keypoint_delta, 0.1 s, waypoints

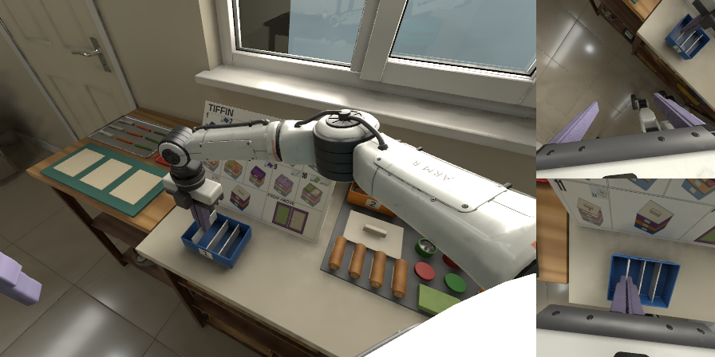R -169 532 371, -1 100 0, 90 1 -43, 2. L -348 294 83, 0 100 0, 91 0 41, 128. Base. Head -24 44. Camera 589, 0 69 72, 100 0 0

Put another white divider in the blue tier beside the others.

R500507500505500498497500502 L500500500 B500500500 E501500
